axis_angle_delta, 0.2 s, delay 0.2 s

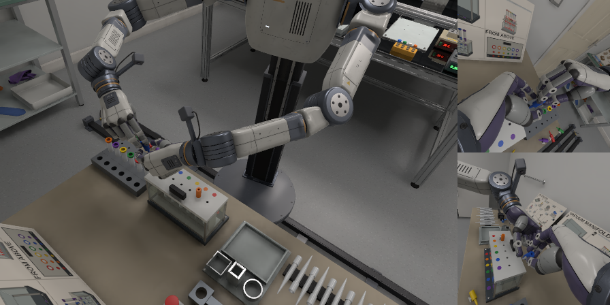R 606 -223 1029, 3 50 -87, 77 54 34, 5, tips 15 37 124, 24 59 125, 6 55 125, -10 43 56, -22 42 51. L 610 -204 1015, -53 -73 -43, -85 46 26, 13, tips 15 -27 124, 15 -67 125, 6 -43 73, -10 -41 65, -21 -39 59. Camera 1085 157 1593, -68 -20 -71, -37 92 9

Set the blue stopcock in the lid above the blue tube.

right position: 0.0 0.0 0.0; gripper: 0.0; thumb: 0.1 0.9 -0.2; index: -0.1 -0.4 -0.1; middle: 0.0 -0.4 -0.1; ring: 0.0 0.0 0.0; little: 0.1 0.0 0.0
left position: -0.1 1.3 -0.1; rotation: 0.73 -0.50 -0.46 1.7; gripper: 1.3; thumb: 0.0 0.1 0.1; index: 0.0 0.1 0.0; middle: -0.1 -0.1 0.1; ring: 0.0 0.0 0.0; little: 0.0 0.0 0.0
